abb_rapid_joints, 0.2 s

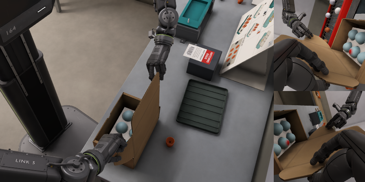R joints 75 43 -98 77 -31 48 56, 550 -102 197, 33 42 -84, -43 86 26, 16, tips 11 20 104, 19 42 104, 6 56 105, -8 34 55, -18 33 50. L joints 86 64 -118 106 -19 18 53, 491 181 196, 47 -26 -84, 5 96 -27, 12, tips 11 -25 104, 19 -41 104, 6 -57 105, -8 -34 54, -18 -33 49. Torso joints 902. Base. Camera 797 -353 989, -34 46 -82, 80 60 0
T_ROB_R: MoveAbsJ [74.6,42.5,-98.2,77.1,-31.1,48.1,56.2], vmax, fine, tool0;
T_ROB_R: g_MoveTo 16.4;
T_ROB_R: Set_thumb [11.4,20.3,103.9];
T_ROB_R: Set_index [19.1,42.2,104.4];
T_ROB_R: Set_middle [5.6,56.3,105.0];
T_ROB_R: Set_ring [-8.0,34.3,55.4];
T_ROB_R: Set_little [-18.0,32.8,50.2];
T_ROB_L: MoveAbsJ [86.0,64.5,-118.5,105.8,-18.5,18.2,53.0], vmax, fine, tool0;
T_ROB_L: g_MoveTo 11.7;
T_ROB_L: Set_thumb [11.2,-24.5,103.5];
T_ROB_L: Set_index [18.9,-40.7,103.8];
T_ROB_L: Set_middle [5.6,-57.0,105.1];
T_ROB_L: Set_ring [-8.3,-33.8,54.3];
T_ROB_L: Set_little [-18.0,-33.0,49.0];
Set_torso [902.2];
Set_base [0.0,0.0,0.0];

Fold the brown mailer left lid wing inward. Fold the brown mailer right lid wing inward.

T_ROB_R: MoveAbsJ [74.7,46.5,-100.1,86.4,-30.9,35.8,64.9], vmax, fine, tool0;
T_ROB_R: g_MoveTo 0.0;
T_ROB_R: Set_thumb [13.4,33.3,101.9];
T_ROB_R: Set_index [18.1,40.2,103.4];
T_ROB_R: Set_middle [4.6,50.3,103.0];
T_ROB_R: Set_ring [-8.0,34.3,52.4];
T_ROB_R: Set_little [-17.0,32.8,48.2];
T_ROB_L: MoveAbsJ [84.8,65.9,-118.8,112.2,-15.6,6.2,57.3], vmax, fine, tool0;
T_ROB_L: g_MoveTo 0.0;
T_ROB_L: Set_thumb [15.1,-42.9,97.2];
T_ROB_L: Set_index [17.9,-34.7,100.8];
T_ROB_L: Set_middle [4.6,-45.0,100.1];
T_ROB_L: Set_ring [-8.3,-33.8,52.3];
T_ROB_L: Set_little [-17.0,-33.0,47.0];
Set_base [0.0,0.1,0.0];
